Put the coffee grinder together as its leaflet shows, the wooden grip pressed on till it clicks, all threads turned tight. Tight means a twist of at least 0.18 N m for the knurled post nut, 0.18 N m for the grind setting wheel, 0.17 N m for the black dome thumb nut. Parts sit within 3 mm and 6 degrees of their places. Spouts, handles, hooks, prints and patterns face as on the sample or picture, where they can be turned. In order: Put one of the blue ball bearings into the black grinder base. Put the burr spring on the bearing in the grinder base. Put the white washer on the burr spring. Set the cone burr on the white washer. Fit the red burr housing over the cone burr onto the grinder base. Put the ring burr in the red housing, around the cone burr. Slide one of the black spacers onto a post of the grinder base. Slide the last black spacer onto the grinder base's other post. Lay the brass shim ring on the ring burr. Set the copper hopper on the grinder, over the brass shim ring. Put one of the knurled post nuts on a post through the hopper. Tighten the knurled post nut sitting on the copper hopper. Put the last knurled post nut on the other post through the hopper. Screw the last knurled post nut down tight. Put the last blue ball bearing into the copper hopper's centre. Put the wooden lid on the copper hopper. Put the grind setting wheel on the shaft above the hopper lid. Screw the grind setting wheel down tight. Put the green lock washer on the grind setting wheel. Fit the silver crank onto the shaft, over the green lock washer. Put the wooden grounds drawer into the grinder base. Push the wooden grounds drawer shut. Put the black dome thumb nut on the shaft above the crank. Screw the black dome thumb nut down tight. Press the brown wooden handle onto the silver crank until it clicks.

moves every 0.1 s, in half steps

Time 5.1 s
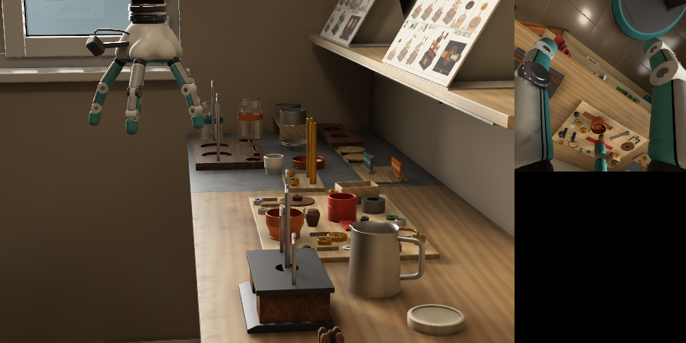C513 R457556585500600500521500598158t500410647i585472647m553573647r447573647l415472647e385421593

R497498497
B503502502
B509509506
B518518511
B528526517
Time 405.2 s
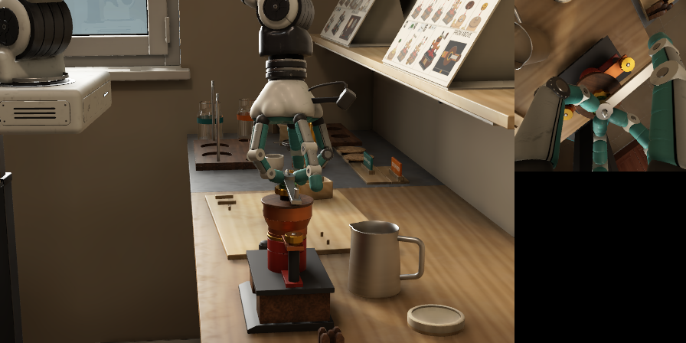C513 R510575550500598478400499493014t500485632i591470645m511513632r492510631l401467640e443453609

Rt500502499m499498499
R496500501t500499500m500500499r499500500
R496500501501500501500m501500500r499500500
Rt500499500m500501500r499501500
Rt500499500m500501500r499502500
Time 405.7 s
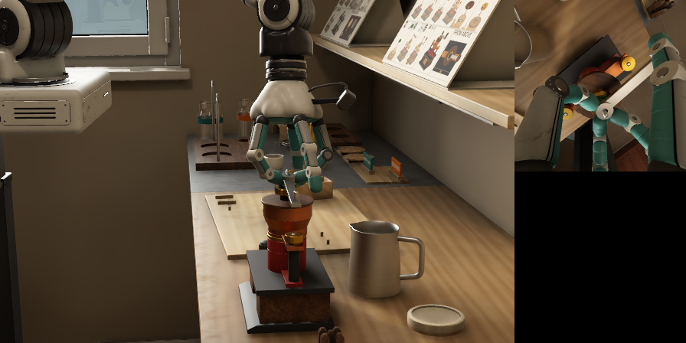C513 R510576550499598479400498493017t500483632i591470645m512515633r492511631l401467640e443453609

Rt500496500m502503500r498503500
Rt500495500i508497495m503504499r496506500l495498496
Ri513496492m502503500r496505501l493498494
Ri516495489m500501500r497504501l492498494
Ri512496491l491497493
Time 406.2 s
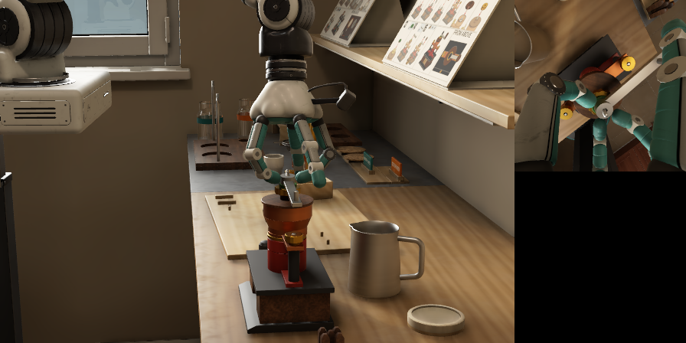C513 R510576550499598479400498493028t500478632i605466636m514518632r487517632l393465634e443453609

Ri509497492l493498494
Ri506498495
Rl497499497
hold
hold
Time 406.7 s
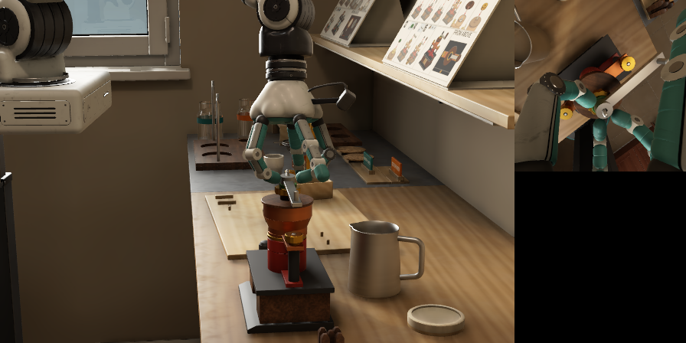C513 R510576550499598479400498493028t500478632i612463629m513518632r487517632l389464631e443453609

R499480501
R499462501
R498454504500496500500i500500499
R498456513501492501500
R498468528504476504500i501500499
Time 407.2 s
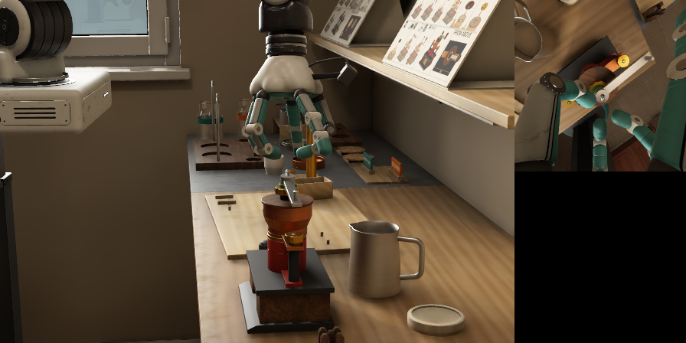C513 R510566552500598480401497488028t500478632i612463630m513518632r487517632l389464631e439450612

R499482544507458507500
R499492547508446509500
R500496545511440509500
R499496541511438509500
R498498540509438508500
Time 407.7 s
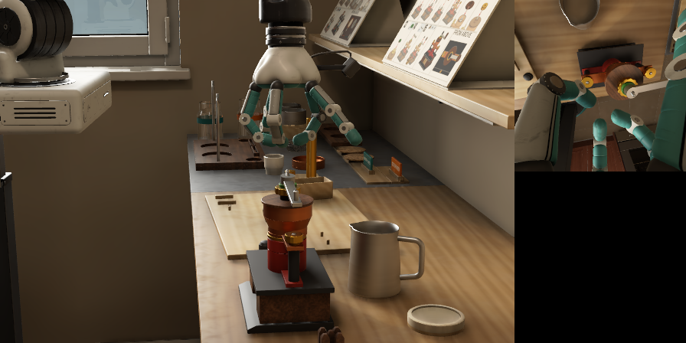C513 R511564564500599488422493438028t500478632i613463629m513518632r487517632l389464631e437447616

R498500540511438506500
R499500541511438506500
R499500544511438503500
R500500545510440502500
R499502544508452500500
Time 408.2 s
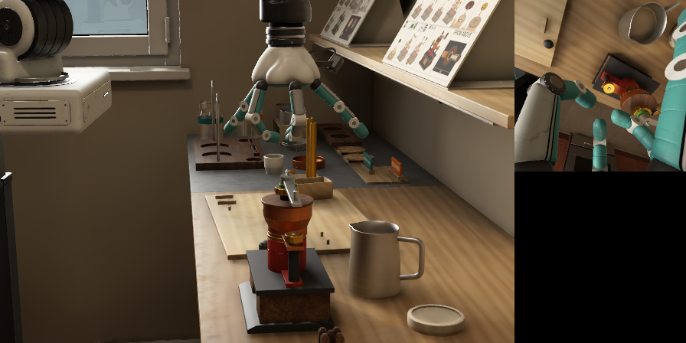C513 R511565576500600498469498405028t500478632i613463629m513518632r487517632l389464631e436446618

R498506537506466500500
R497504521503482500500
hold
hold
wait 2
Rt500499501m500500501r500501501
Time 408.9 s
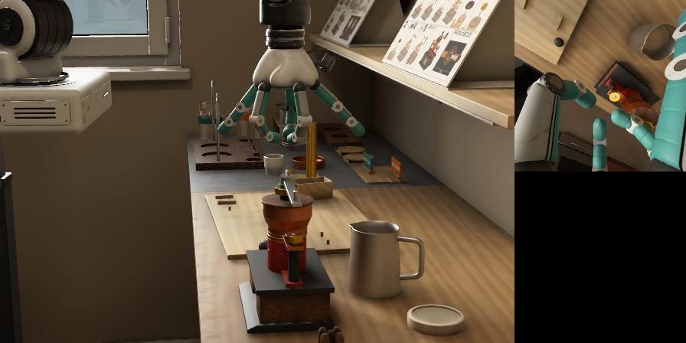C513 R511566580500600500480500402028t500478632i613463629m513518632r487517632l389464631e436446620

Rt500492507i496501504m504506507r495507507l501500501
Rt500475514i488504510m516523516r483524516l510503508
Rt500453515i479507515m529541515r470541515l519506513
Rt500445507i477507514m530542507r470542507l522507513
Rt500460500i484505508m524533498r477533498l516505508
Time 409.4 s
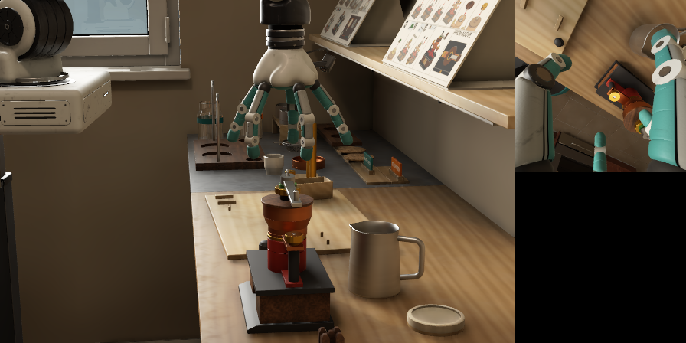C513 R511566580500600500480500402136t500423650i591470645m544561650r456561650l409470645e436446620

Rt500479496
Rt500493498
Rr498502499
R500498503500498500500t500505500i498501500m500499499r500499499l502501500
R499494517500494500500t500511500i495502500m497496500r503496500l505502500
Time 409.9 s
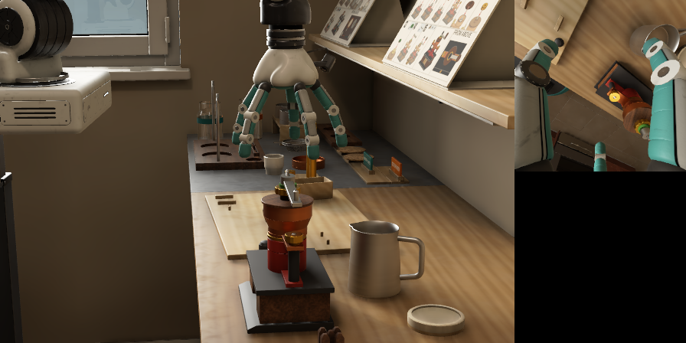C513 R511566581500600500481500402158t500414647i584473647m552571647r448571647l416472647e436446620

R498492537501486499500t500512500i492503500m495493500r505493500l508503500
R500492559500466497500t500509500i491503500m494492500r506492500l509503500
R499496574500446497500t500506500i490503500m494492500r506492500l510503500
R499500576499436499500t500504500i490503500m494492500r506492500l510503500
R500502569499434499500t500504500i490503500m494492500r506492500l510503500
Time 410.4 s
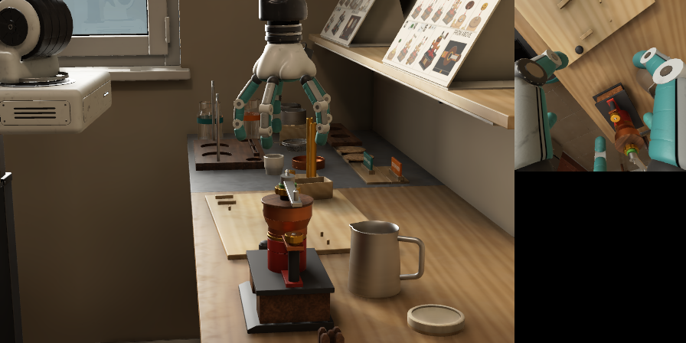C513 R512565598502600500524499403129t500427647i569478647m543559647r458559647l431477647e433443626

R499504562500434497500t500504500i490503500m494491500r506491500l510503500
R498506558500434497500t500506500i490503500m494491500r506491500l511503500
R498506555500434497500t500507500i489504500m493491500r506491500l511504500
R500506554500434497500t500507500i489504500m493491500r507491500l511504500
R500506551497432497500t500508500i489504500m493491500r507490500l511504500
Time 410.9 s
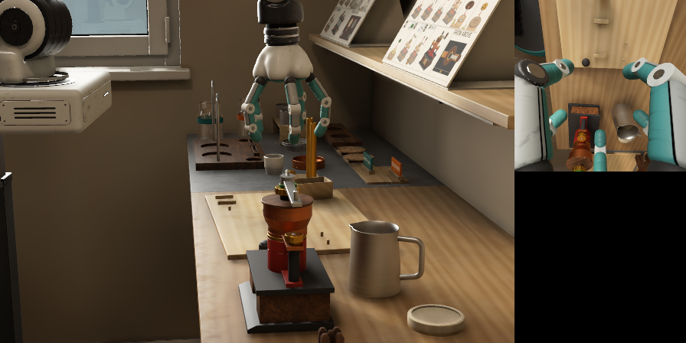C513 R512567615504600501578497437100t500437647i553483647m533545647r467545647l447483647e432441632

R500506548497432497500t500508500i489503500m493491500r507490500l511504500
R499506547499434496500t500508500i489503500m493491500r507491500l511503500
R499506547499434496500t500508500i489504500m493490500r507491500l511503500
R497506545497434497500t500509500i490503500m496494500r503496500l506502500
R497508545497434497500t500510500i495502500m497495500r503495500l505502500
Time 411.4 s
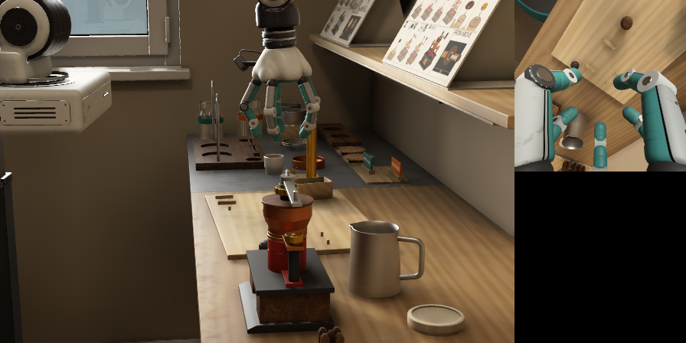C513 R512569628506600502600494496072t500451647i537488647m524533647r476534647l461487647e431441636

R499508544496434496500t500511500i497501500m498497500r502496500l504502500
R499508541496434496500t500505500m499499500r501499500l501500500
R498508542496434496500t500505499i492502498m495493498r505494498l508502498
R499508544496432496500i499500500m499499500r501499500l501500500
R499508541495432497500i499500500m499499500r501499500l501500500
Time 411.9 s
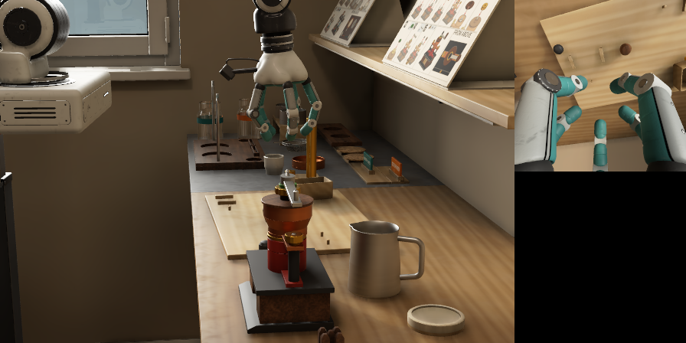C513 R513572640509600502581491558057t500460646i533489646m521528646r479529646l466489646e432441639

R499508541493434495500t500507498i493502497m496494497r505493497l507503497
R499508541495434494500t500501500i502500500m501501500r499501500l499500500
R496508541496434496500t500501501
R499510541493434495500t500499501
R499510541493434495500
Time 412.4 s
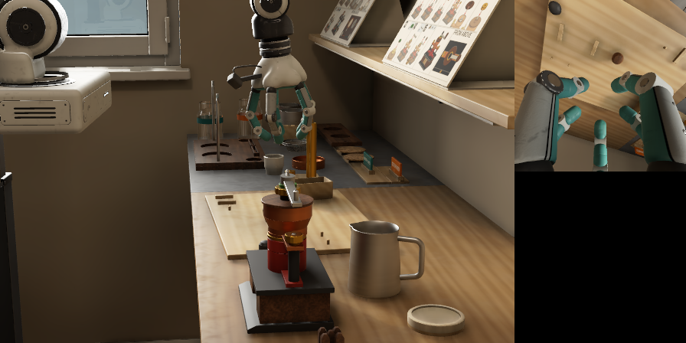C513 R513575652512599502530494595057t500463646i535489646m521529646r479529646l466489646e433442643

R499510541493434495500
R499510541492434494500
R498512542492434494500
R498512542493434495500
R499512544493434495500
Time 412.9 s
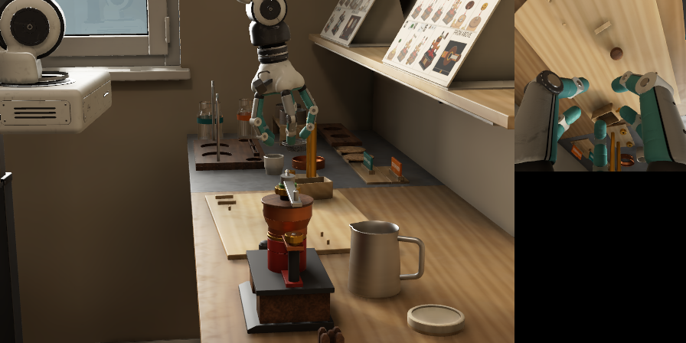C513 R514579664514599503468501595057t500463646i535489646m521529646r478530646l465489646e435443648

R500512543492434494500
R499514544492434494500
R497514545492434494500
R499516547492434494500
R497518548489434494500
